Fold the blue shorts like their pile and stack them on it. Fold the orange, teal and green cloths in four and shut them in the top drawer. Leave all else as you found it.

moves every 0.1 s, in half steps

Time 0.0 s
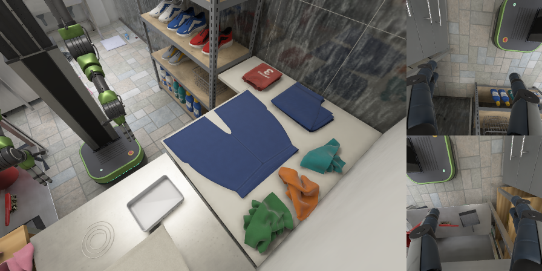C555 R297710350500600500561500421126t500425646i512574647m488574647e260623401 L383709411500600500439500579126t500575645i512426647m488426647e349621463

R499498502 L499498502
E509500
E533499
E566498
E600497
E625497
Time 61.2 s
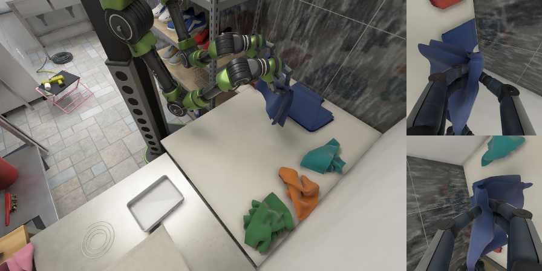C555 R577628408576564513443575468003t500506641i512526646m488526646e463664416 L567630452576563513560423520004t500509645i512488647m488488646e472657498

R566494577501474487500 L521498575501472489500
R562496578503474489500 L519498576501472489500
R559496581504474491500 L517498574504472491500
R555498584504474491500 L515498575504472491500
R552498587502474491500 L516498577504474493500
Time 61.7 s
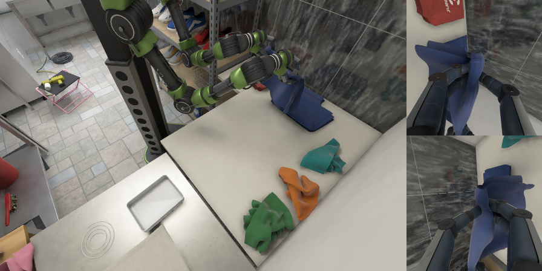C555 R589628424576558528454579460003t500506641i512526646m488526646e470661418 L571630466576558528551419529004t500509645i512488647m488488646e473658501

R549498590502474491500 L514498577504474493500
R545496593502474491500 L512498578504474493500
R542498596504474493500 L508500579504474491500
R541496599504474493500 L506500579504474491500
R537498600504474493500 L506500579502474491500
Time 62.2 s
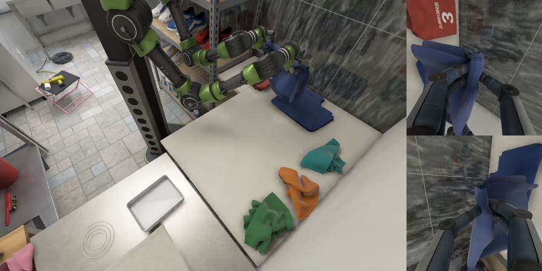C555 R598627443573554543466582455003t500506641i512526646m488526646e478657421 L574630481573553543541416535004t500509645i512488647m488488646e474659505

R535496600504476491500 L504498578502474493500
R529498587502478491500 L503498568502476493500
R522498571502482493500 L501498554503482495500
R513498544 L499498534503488495500
L497498518
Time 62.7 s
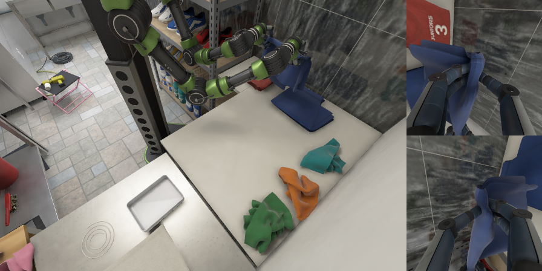C555 R604627458569550553475584453003t500506641i512526646m488526646e483654425 L575630492569550553533414539004t500509645i512488647m488488646e475660508

hold
hold
hold
hold
hold
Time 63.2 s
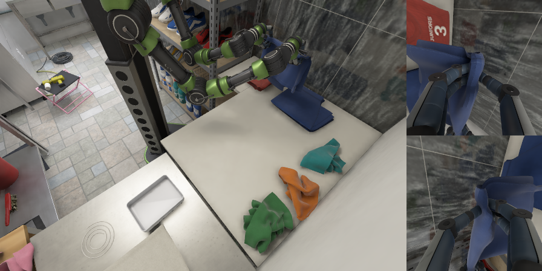C555 R604627458568550553475584453003t500506641i512526646m488526646e484654425 L574630493569550553532414539004t500509645i512488647m488488646e475660508

hold
hold
hold
hold
hold
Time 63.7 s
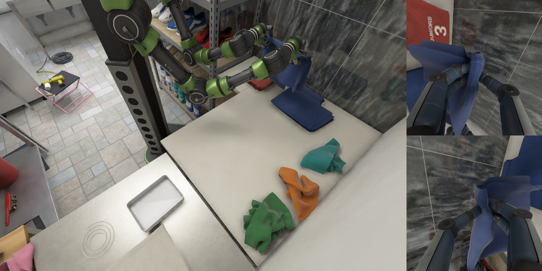C555 R604627458568550553475584453003t500506641i512526646m488526646e484654425 L574630493569550553532414539004t500509645i512488647m488488646e475660508

hold
hold
hold
hold
hold
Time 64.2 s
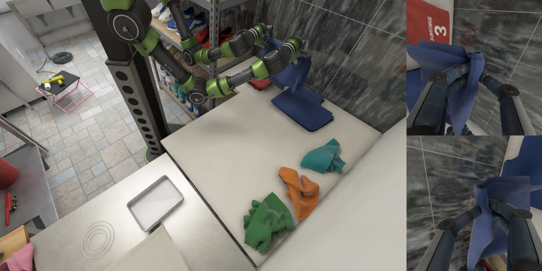C555 R604627458568550553475584453003t500506641i512526646m488526646e484654425 L574630493569550553533414539004t500509645i512488647m488488646e475660508

hold
hold
hold
hold
hold
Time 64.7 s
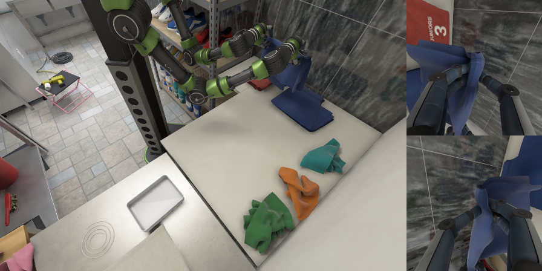C555 R604627458568550553475584453003t500506641i512526646m488526646e484654425 L574630493569550553533414539004t500509645i512488647m488488646e475660508

hold
hold
hold
hold
hold
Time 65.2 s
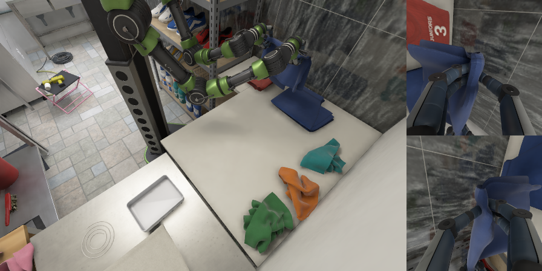C555 R604627458568550553475584453003t500506641i512526646m488526646e484654425 L574630493569550553533414539004t500509645i512488647m488488646e475660508

hold
B503498500
B512492500
B524484500
R505502495 B534477501
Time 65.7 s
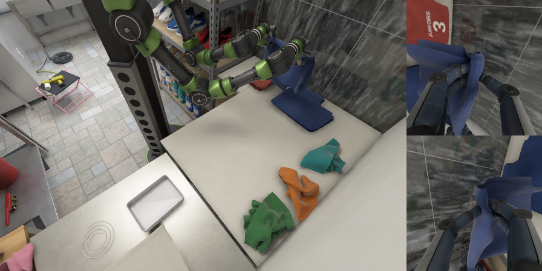C555 R608626455569550553475584452003t500506641i512526646m488526646e488653421 L579630489569550553532414539004t500509645i512488647m488488646e480660504

B542472501
L504502493 B547469501
B549468500
B546469500
B541472501
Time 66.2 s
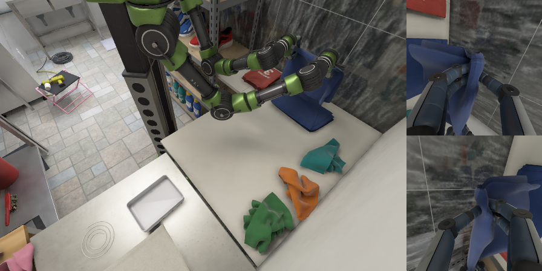C555 R633628434568550553475585453003t500506641i512526646m488526646e510654403 L604631468568550554533414539004t500509645i512488647m488488646e502660486

B533478501
B523485500
B511493500
hold
hold
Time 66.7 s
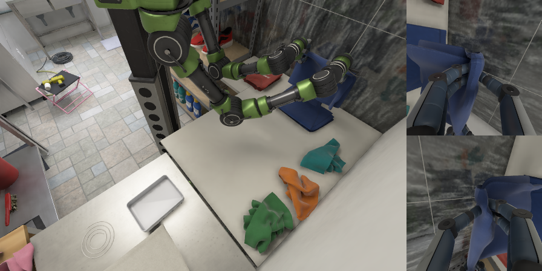C555 R640627428568550554475585453003t500506641i512526646m488526646e520654395 L610630463568550554532414539004t500509645i512488647m488488646e511660478

hold
hold
hold
hold
hold
